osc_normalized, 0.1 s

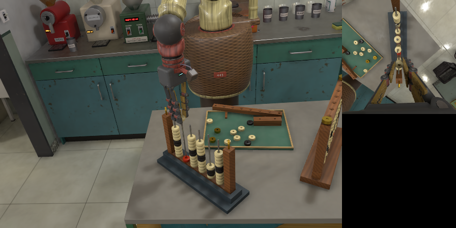R 737 -162 249, -1 1 -100, 70 -72 -1, 25. Base. Camera 1549 -78 781, -83 -12 -54, -6 99 -12

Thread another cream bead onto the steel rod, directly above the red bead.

[-0.003, -0.001, -0.036, 0.000, 0.000, 0.000, 0.71, 0.000, 0.000, 0.000]
